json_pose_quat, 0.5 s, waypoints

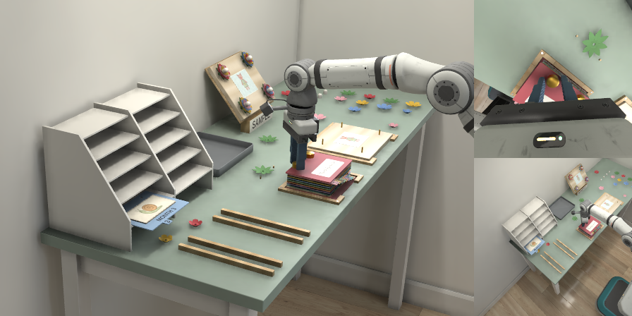R 728 -130 64, 0 0 -100, 66 -75 0, 31. Base. Camera 153 1552 823, 37 -84 -39, -91 -41 3
{"arm": {"position": [0.728, -0.130, 0.064], "rotation": [0.000, -0.936, -0.353, 0.002], "gripper": 0.031}, "base": [0.000, 0.000, 0.000]}

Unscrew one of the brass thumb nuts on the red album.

{"arm": {"position": [0.728, -0.129, 0.063], "rotation": [0.001, -1.000, -0.021, 0.002], "gripper": 0.001}}
